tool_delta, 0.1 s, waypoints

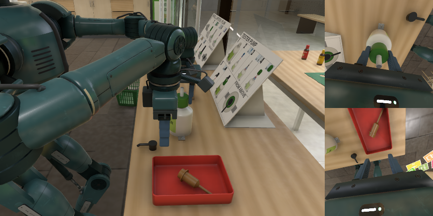R 5 316 432, 0 100 1, 3 1 -100, 52. L 67 371 695, 0 100 1, -100 0 3, 47. Base. Camera 1317, 0 50 87, 100 0 0

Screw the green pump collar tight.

R500500500499500499500 L500500500499500601489 B500500500
